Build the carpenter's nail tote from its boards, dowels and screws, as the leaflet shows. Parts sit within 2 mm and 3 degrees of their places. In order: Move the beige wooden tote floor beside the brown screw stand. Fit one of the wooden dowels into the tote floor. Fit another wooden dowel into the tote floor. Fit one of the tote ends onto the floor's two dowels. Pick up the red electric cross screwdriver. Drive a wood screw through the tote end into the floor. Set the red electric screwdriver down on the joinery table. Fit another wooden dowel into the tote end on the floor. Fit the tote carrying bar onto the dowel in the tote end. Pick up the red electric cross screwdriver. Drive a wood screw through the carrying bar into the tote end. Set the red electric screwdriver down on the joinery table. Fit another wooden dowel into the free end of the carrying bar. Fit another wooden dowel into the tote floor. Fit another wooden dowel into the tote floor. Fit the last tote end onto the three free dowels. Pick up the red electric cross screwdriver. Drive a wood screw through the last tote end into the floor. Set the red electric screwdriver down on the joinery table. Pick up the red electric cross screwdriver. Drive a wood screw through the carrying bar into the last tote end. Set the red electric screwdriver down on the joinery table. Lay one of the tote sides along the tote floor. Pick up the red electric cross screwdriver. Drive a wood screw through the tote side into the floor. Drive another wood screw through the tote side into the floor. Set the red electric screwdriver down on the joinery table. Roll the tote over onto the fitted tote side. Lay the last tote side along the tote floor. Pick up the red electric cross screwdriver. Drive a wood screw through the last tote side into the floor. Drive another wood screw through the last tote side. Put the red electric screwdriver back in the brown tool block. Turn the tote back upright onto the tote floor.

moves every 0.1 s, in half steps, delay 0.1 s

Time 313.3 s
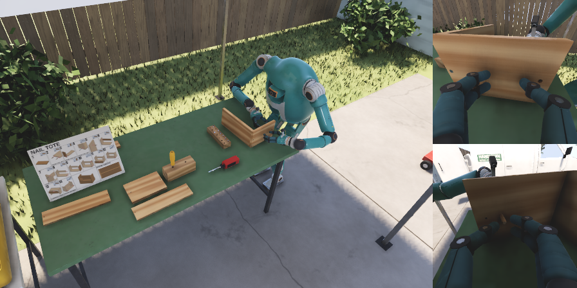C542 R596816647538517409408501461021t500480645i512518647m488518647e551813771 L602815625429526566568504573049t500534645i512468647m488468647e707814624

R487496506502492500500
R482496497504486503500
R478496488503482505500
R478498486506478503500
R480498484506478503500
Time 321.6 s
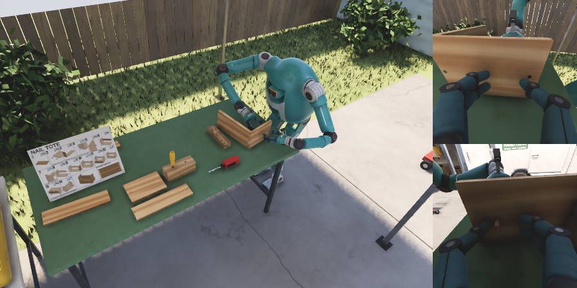C542 R590815640561525425423500437050t500466645i512533647m488533647e521760738 L603814623429526565568504573050t500534646i512467647m488467647e707813623

L523492470
L513496482
L505500495
hold
L500500500
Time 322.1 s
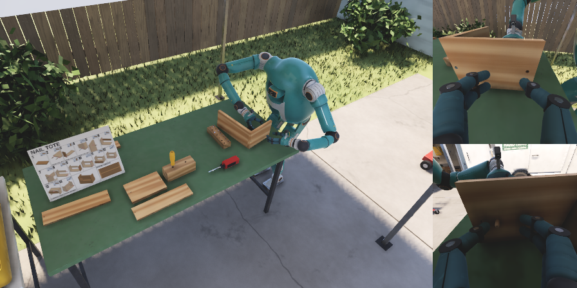C542 R590815640561525425423500437050t500466645i512533647m488533647e521760738 L606813619429526565568504573050t500534646i512467647m488467647e709811622

hold
R495494507
R490488512
R487486514
R490488512
hold
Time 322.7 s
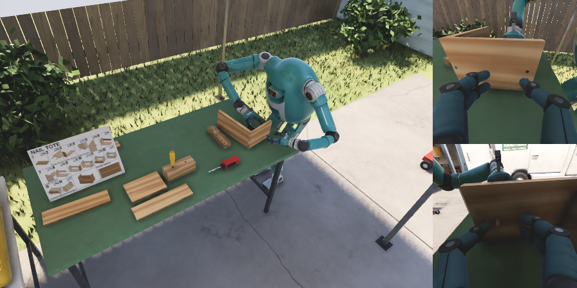C542 R588813642561525425423500437050t500466645i512533647m488533647e520757741 L606813619429526565568504573050t500534646i512467647m488467647e709811622

R498498502
hold
hold
R490488510
R481476519
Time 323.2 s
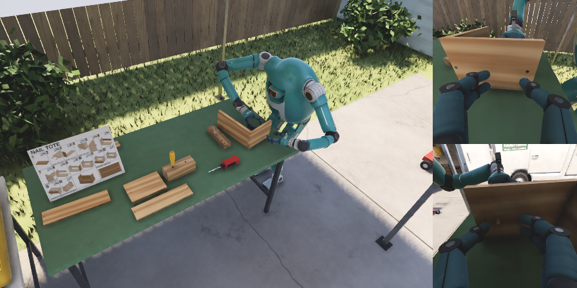C542 R587811643561526425423500437050t500466645i512533647m488533647e520755742 L606813619429526565568504573050t500534646i512467647m488467647e709811622

R480466511504504511500
R484460497508508522500
R490458486514510527500
R491458482515512529500e500532526
R485454481515512531500e501518508
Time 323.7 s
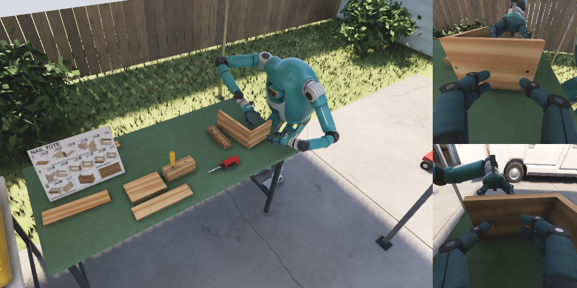C542 R583801643550542424419490442050t500466645i512533647m488533647e519753749 L606813619429526565568504573050t500534646i512467647m488467647e709811622

R479450482517512531500
R478446484519512530500
R474444485521512530500
R472448487522510528500
R472454487524510526500
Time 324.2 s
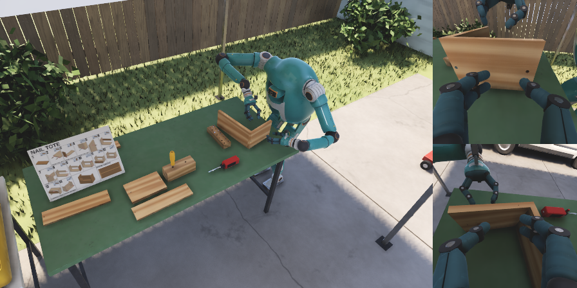C542 R575788639526566430418477447050t500466645i512533647m488533647e520738742 L606813619429526565568504573050t500534646i512467647m488467647e709811622

R470460487526510525500
R468464486529510523500
R468474486531508521500
R468482486531504518500
R468492484532502514500
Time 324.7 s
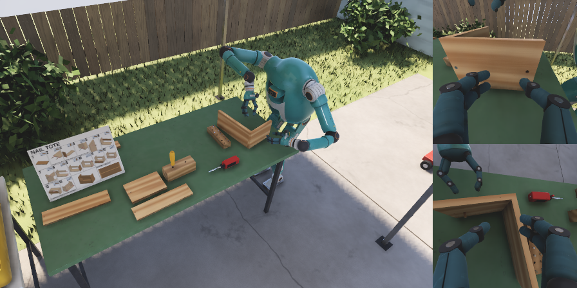C542 R567780636506586449420474447050t500466645i512533647m488533647e526722730 L606813619429526565568504573050t500534646i512467647m488467647e709811622

R466500484534502512500e532472445
R464510484537500510500
R464516484537498508500
R464526486536496504500
R464528486535494500500
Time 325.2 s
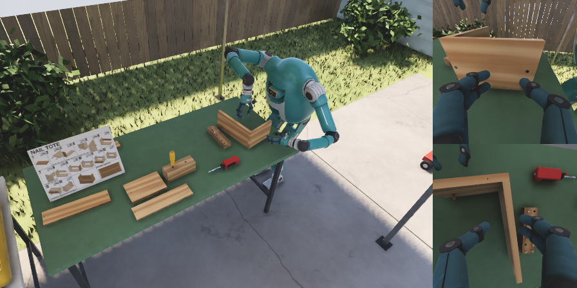C542 R557783632499598480422487439050t500466645i512533647m488533647e535720715 L606813619429526565568504573050t500534646i512467647m488467647e709811622

R466530486533494498500
R472528487527494498500
R485516493514496500500
R494504499506498501500
hold
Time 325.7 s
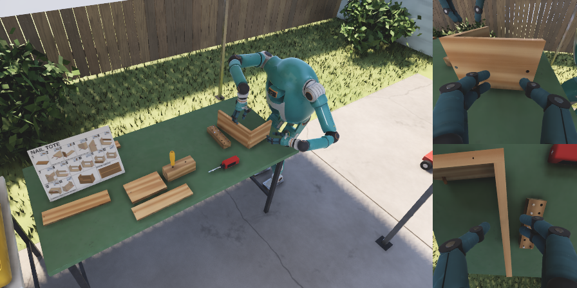C542 R551789630501600500425501434050t500466645i512533647m488533647e541725704 L606813619429526565568504573050t500534646i512467647m488467647e709811622

R500500500
R500504498
R501516496
R503532496500498500500
R503544496
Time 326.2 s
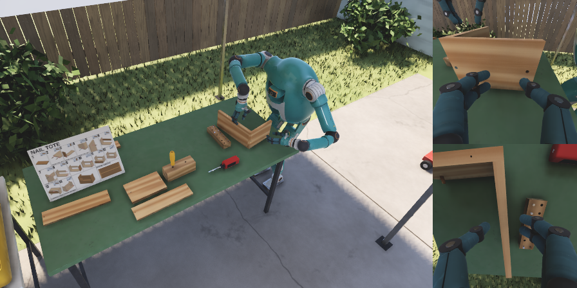C542 R551792630500600500425500433050t500466645i512533647m488533647e541727703 L606813619429526565568504573050t500534646i512467647m488467647e709811622

R503548496500498502500
R502544498
R502540500e498514498
R500538500e500510498
R500532500e498516500
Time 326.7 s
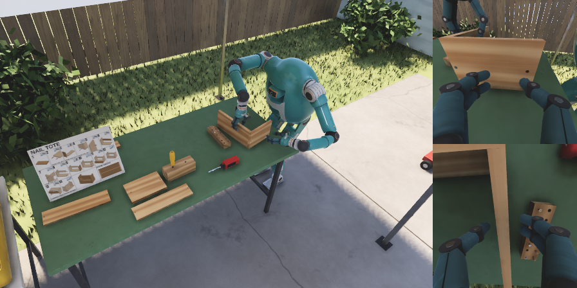C542 R552804629499600500426500433050t500466645i512533647m488533647e540733702 L606813619429526565568504573050t500534646i512467647m488467647e709812622

R500516500e498510500
R500508500
hold
hold
Rt500504500i500496500m500495500
Rt500505500i500495500
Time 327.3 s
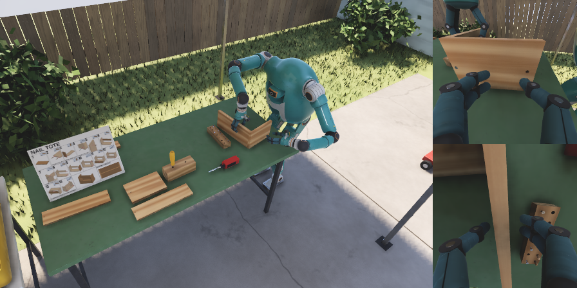C542 R552806629499600500426500433049t500466646i512533647m488532647e540734702 L606813619429526565568504573050t500534646i512467647m488467647e709812622

Rt500505500i500495500m500494500
Rt500505500i500495500m500494500
Rt500505500i500495500m500494500
Rt500505500i500495500m500494500
Rt500505500i500495500m500494500
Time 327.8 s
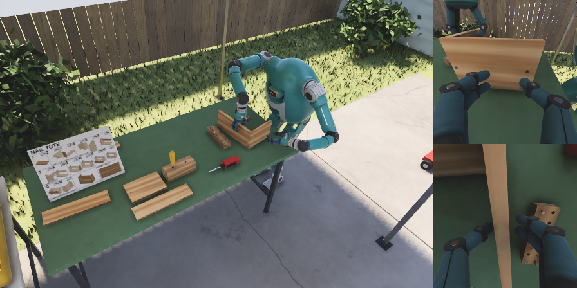C542 R552806629499600500426500433033t500474646i512525647m488523647e540734702 L606813619429526565568504573050t500534646i512467647m488467647e709812622

Rt500505500i500495500m500494500
Rt500505500i500495500m500494500
Rt500505500i500495500m500494500
Rt500505500i500495500m500494500
Rt500501500i500495500m500494500
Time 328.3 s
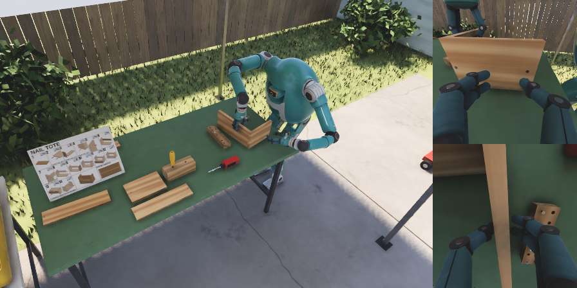C542 R552806629499600500426500433019t500481646i512518647m488515647e540734702 L606813619429526565568504573050t500534646i512467647m488467647e709812622

Rt500499500i500495500m500494500
Ri500495500m500499500
Ri500495500m500500499
Ri500495500
Rt500502499i500499499m500497499
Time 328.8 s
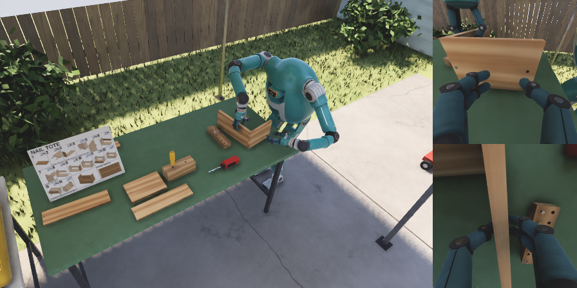C542 R552806629499600500426500433016t500479646i512512647m488513647e540734702 L606813619429526565568504573050t500534646i512467647m488467647e709812622

Rt500515494i500490495m500487495
Rt500528486i500481490m500478490
Rt500536479i500474485m500472485
Rt500534480i500474486
hold
Rt500533481
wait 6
R497494504500506500500
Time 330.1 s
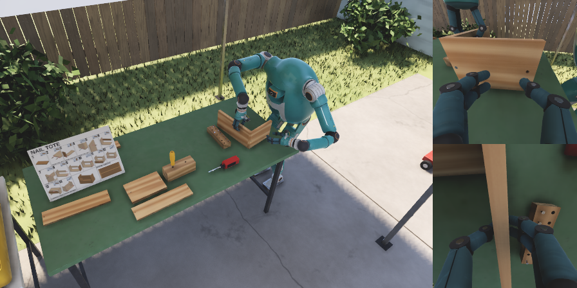C542 R552806629499600500426499433012t500482645i512511646m488511646e540734702 L606813619429526565568504573050t500534646i512467647m488467647e709812622

R497492508500510500500
R494492509500514500500
R494494511500516498500
R492494511500516500500
R494496511500516500500
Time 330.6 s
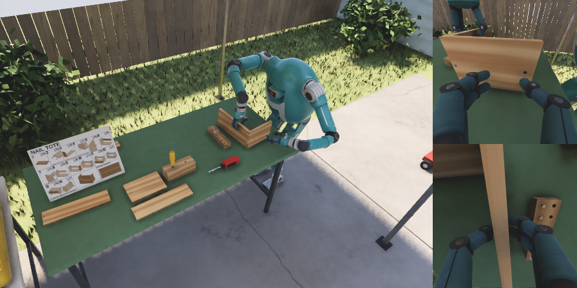C542 R550805631499600500419500441012t500482645i512510646m488511646e538733704 L606813619429526565568504573050t500534646i512467647m488467647e709812622

R496500510500514500500
R497502508500512498500
R497500504
hold
R500498500500502500500
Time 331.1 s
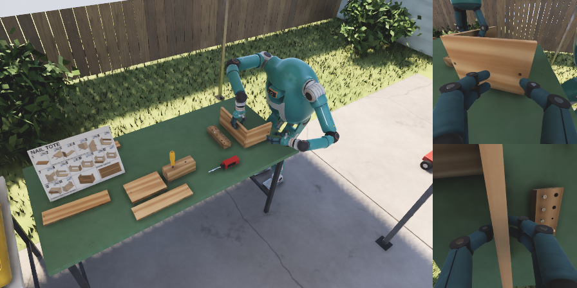C542 R549806633499600500414500449011t500482645i512510646m488511646e537733705 L606813619429526565568504573050t500534646i512467647m488467647e709812622

hold
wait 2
Rt500526487i500481491m500478489
Rt500509497i500493498m500492497
Rt500499500i500501500m500501500
Rt500498500i500502500m500502500
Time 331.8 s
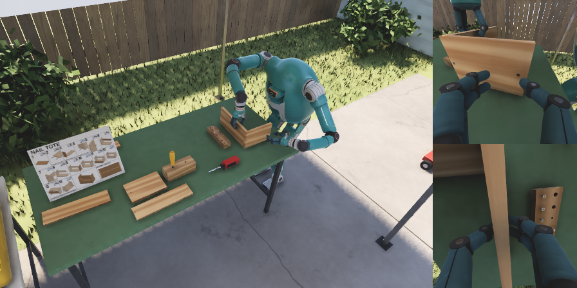C542 R549806633499600500414499450014t500481645i512511646m488512647e537733705 L606813619429526565568504573050t500534646i512467647m488467647e709812622

Rt500497500i500503500m500503500
Rt500497500i500504500m500504500
Rt500487500i500515500m500516500
Rt500486500i500519500m500519500
Rt500491500
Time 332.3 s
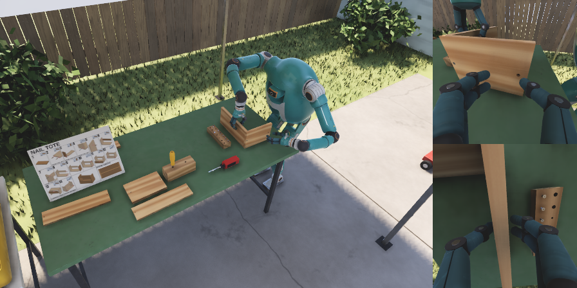C542 R549806633499600500414500450038t500469645i512524646m488525647e537733705 L606813619429526565568504573050t500534646i512467647m488467647e709812622

hold
hold
hold
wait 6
R500484500 L500482500
R500464500 L500458500
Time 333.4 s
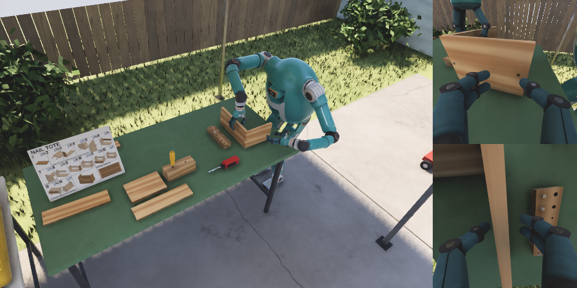C542 R549806633499600500414500450050t500466645i512533646m488533647e537733706 L606813619429526565568504573050t500534646i512467647m488467647e709811621

R500448500 L500432500
R500440500e507462505 L500414500
R500434500 L500406500
R500436500 L500410500
R500448500 L500430500
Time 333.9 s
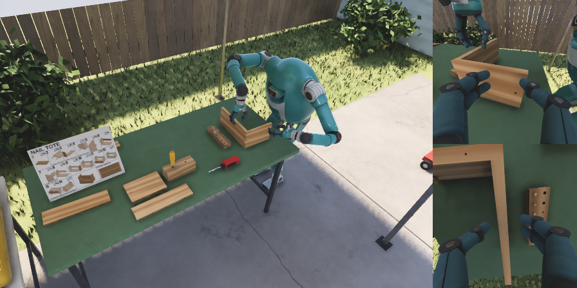C542 R549790633499600500414499450050t500466645i512533646m488533647e539724707 L606792619429526565568504573050t500534646i512467647m488467647e709804612

R500460500 L500450500
R500478500 L500474500
hold
hold
hold
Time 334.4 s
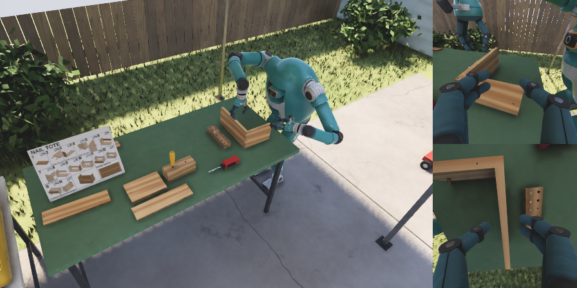C542 R549783633499600500414500450050t500466645i512533646m488533647e539722707 L606783619429526565568504573050t500534646i512467647m488467647e708802609

hold
hold
L500500498
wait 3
B500499500
B499497500
B497493500
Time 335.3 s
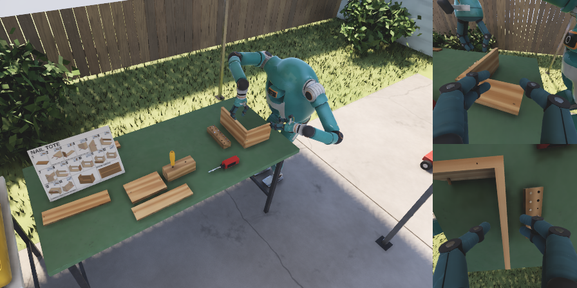C542 R549783633499600500414500450050t500466645i512533646m488533647e539722708 L606783619429525565568504573050t500534646i512467647m488467647e708802610

L500500502 B495489500
B494486500
B493483499
B492479499
B491476499
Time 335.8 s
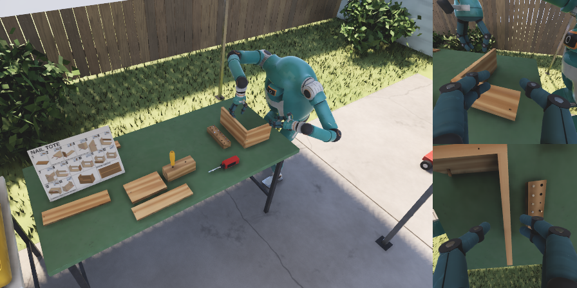C542 R548784641499600500413500450050t500466645i512533646m488533647e537722717 L604783627429525565568504573050t500534646i512467647m488467647e706802618

B490474500
B488471500
B487468499
B487467499
B486465499
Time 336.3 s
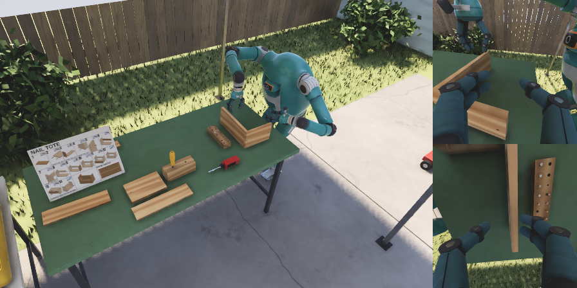C542 R544783658499600500413500450050t500466645i512533646m488533647e534722734 L600783643429525565568504573050t500534646i512467647m488467647e702802635

B485463499
B485462499
B485462499
R500500500 B485461499
B484461499
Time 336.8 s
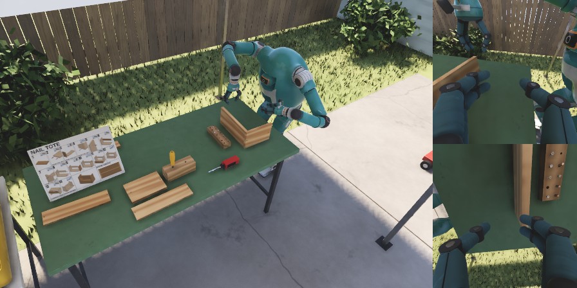C542 R539783679499600500413500450050t500466645i512533646m488533647e529722756 L595783665429525566569504573050t500534646i512467647m488467647e697802657

B484461500
B485462500
B485463499
B486464499
B486466499
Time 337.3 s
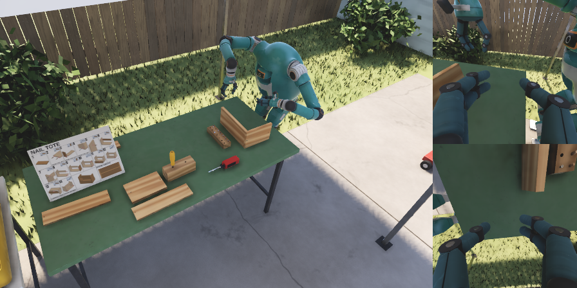C542 R534783701499600500413500451050t500466645i512533646m488533647e524722778 L590783687429525566569504572050t500534646i512467647m488467647e692802678

B487468499
B488469499
B489472500
B490475500
B491478499
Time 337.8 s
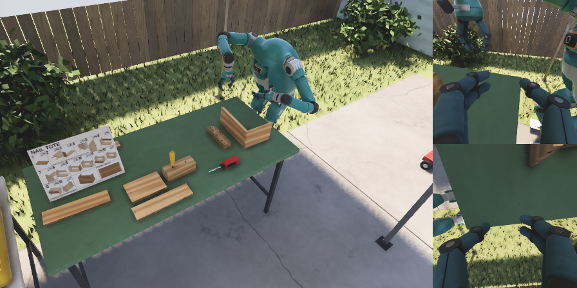C542 R530783719499600500413500451050t500466645i512533646m488533647e521722795 L586783704429526566569504572050t500534646i512467647m488467647e688802695

B492480499
B493484500
B495487500
B497491500
B498495500
